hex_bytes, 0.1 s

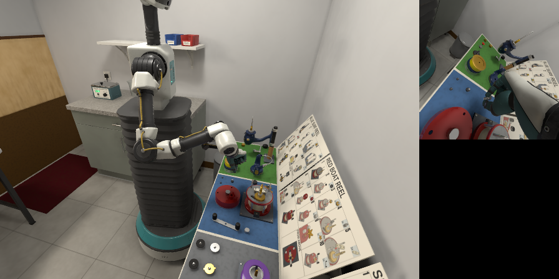R 134 590 733, 19 98 -7, 36 0 93, 0, tips 15 36 124, 16 58 125, 6 44 72, -10 41 64, -21 40 58. Base. Camera 712, 1 51 86, 100 -2 0

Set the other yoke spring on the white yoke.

71677D7B38387FD893FFB800800800800800800800800800800800800800800800800800800
